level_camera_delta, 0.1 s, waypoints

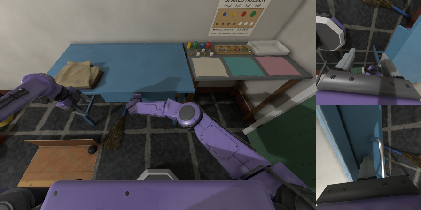R -131 648 525, -2 58 81, 1 81 -58, 0. L -374 496 338, 26 95 17, 0 -18 98, 70. Base. Head 0 55. Camera 1399, 0 82 58, 100 0 0

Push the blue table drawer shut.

R502490484501501500501 L499501502499500499500 B499500500 E500499
